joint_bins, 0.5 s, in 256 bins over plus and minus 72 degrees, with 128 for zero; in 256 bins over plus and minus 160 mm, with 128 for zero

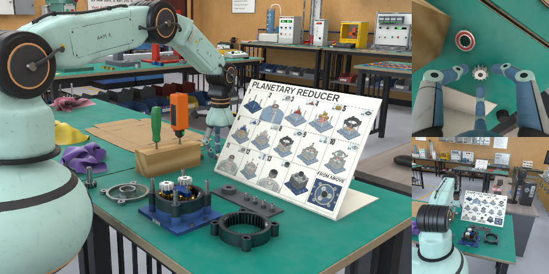R joints -13 70 50 -1 57 17, 654 152 26, 0 0 -100, 100 -6 0, 50, tips 0 -33 146, 28 16 146, -28 16 146. Torso joints 319. Base. Camera -257 -825 452, 63 73 -27, 75 -66 0

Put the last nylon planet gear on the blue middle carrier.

128 130 127 128 127 129 39 128 141 128 117 122 128 139 122 128 128 128 128 128
